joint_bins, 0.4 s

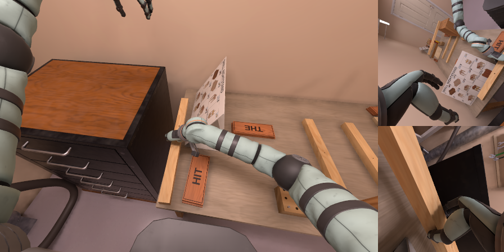R joints 60 12 -63 75 59 -53 -14, 500 129 802, 42 -1 -91, -2 100 -1, 34, tips 13 15 104, 18 61 105, 4 61 105. L joints 101 52 -44 44 142 -114 -39, 634 240 1240, 38 0 -93, 2 100 1, 63, tips 13 -1 105, 18 -77 106, 4 -77 106. Torso joints 249. Base. Head 8 44. Camera 137 14 1369, 62 10 -78, 13 -99 -1

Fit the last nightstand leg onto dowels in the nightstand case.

143 164 142 176 160 94 146 60 128 128 128 128 128 128 128 128 128 128 128 128 128 128 128 128 202 128 128 128 128 128 128 128 128 128 128 128 128 128 128 128
